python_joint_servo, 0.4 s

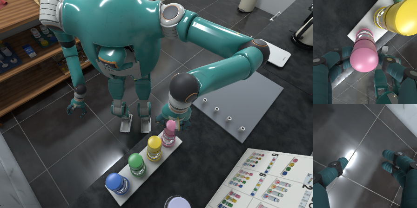R joints -19 23 -19 93 150 44 -40, 153 -387 468, 35 -37 -86, -14 -93 34, 61, tips 0 -40 146, 12 39 147, -12 38 147. L joints 90 76 -55 114 -82 97 -32, 443 239 981, 0 -1 -100, -5 -100 1, 38, tips 0 28 145, 12 -27 146, -12 -27 146. Torso joints 439. Base. Camera 683 169 1536, -51 2 -86, -2 100 3
right.servo_j([-0.326, 0.400, -0.326, 1.623, 2.613, 0.764, -0.700])
right.gripper.move(0.061)
right.move_thumb(0.000, -0.040, 0.146)
right.move_index(0.012, 0.039, 0.147)
right.move_middle(-0.012, 0.038, 0.147)
left.servo_j([1.571, 1.324, -0.963, 1.996, -1.424, 1.692, -0.565])
left.gripper.move(0.038)
left.move_thumb(0.000, 0.028, 0.145)
left.move_index(0.012, -0.027, 0.146)
left.move_middle(-0.012, -0.027, 0.146)
torso.move(0.439)
base.move(0.000, 0.000, 0.000)

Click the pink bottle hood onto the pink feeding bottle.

right.servo_j([-0.326, 0.400, -0.327, 1.621, 2.613, 0.763, -0.699])
right.gripper.move(0.062)
right.move_index(0.012, 0.039, 0.146)
right.move_middle(-0.012, 0.039, 0.146)
left.servo_j([1.563, 1.324, -0.964, 1.997, -1.429, 1.686, -0.567])
left.gripper.move(0.023)
left.move_thumb(0.000, -0.004, 0.131)
left.move_index(0.012, -0.001, 0.137)
left.move_middle(-0.012, -0.001, 0.137)
